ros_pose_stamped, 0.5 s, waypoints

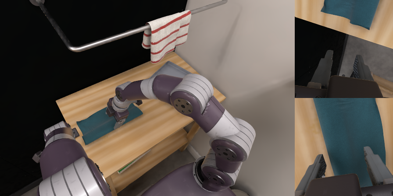R 484 -10 56, 18 22 -96, 98 -4 18, 72. L 474 194 95, 39 0 -92, -92 -2 -39, 40. Base. Camera 92 150 785, 45 -40 -80, -58 -81 8
right_pose: {position: {x: 0.4845, y: -0.0100, z: 0.0564}, orientation: {x: -0.707, y: -0.692, z: -0.144, w: 0.014}}
right_gripper: {position: 0.0721}
left_pose: {position: {x: 0.4743, y: 0.1940, z: 0.0954}, orientation: {x: -0.698, y: 0.688, z: -0.142, w: 0.140}}
left_gripper: {position: 0.0402}
base: {forward: 0.0000, left: 0.0000, turn_left: 0.000}

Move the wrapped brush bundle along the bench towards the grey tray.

right_pose: {position: {x: 0.4757, y: 0.0008, z: 0.0556}, orientation: {x: -0.705, y: -0.694, z: -0.141, w: 0.039}}
left_pose: {position: {x: 0.4647, y: 0.2013, z: 0.0996}, orientation: {x: -0.702, y: 0.685, z: -0.137, w: 0.139}}
